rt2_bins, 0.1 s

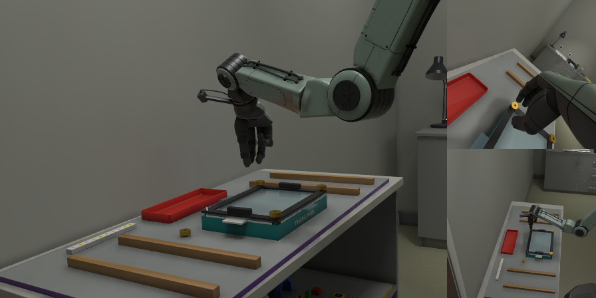R 502 -426 144, 1 1 -100, -23 -97 -1, 33, tips 19 30 149, 31 82 150, 8 82 150, -13 48 79. Base. Camera 275 878 370, 22 -96 -15, -97 -22 -6

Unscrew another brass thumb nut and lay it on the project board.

0 124 119 129 128 129 110 181 128 128 128 128 128 128 128 128 128 128 128 128 128 128 128
